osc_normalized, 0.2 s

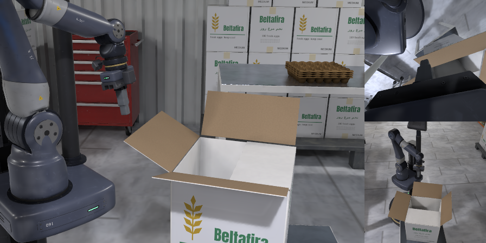R 72 265 1056, 16 9 -98, -43 90 1, 0. Camera 1056 -395 1402, -71 64 -31, 66 75 1

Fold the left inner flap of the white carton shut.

[-0.193, 0.179, -0.130, -0.002, -0.039, 0.086, 1.00]
